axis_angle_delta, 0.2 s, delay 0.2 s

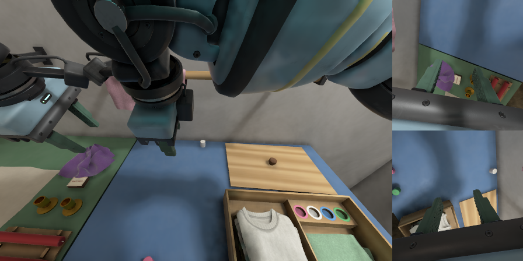R 419 49 304, 33 -1 -94, 94 -5 33, 53. L 429 238 302, 34 -2 -94, -94 4 -34, 53. Base. Head 0 38. Camera 215 0 481, 79 0 -61, 0 -100 0

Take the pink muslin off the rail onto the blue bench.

right position: 4.3 1.0 5.7; rotation: -0.08 -0.99 -0.10 5.0
left position: 4.4 1.0 5.7; rotation: -0.11 -0.99 -0.08 4.8
base: 0.0 0.0 0.0
head: 0.0 0.1
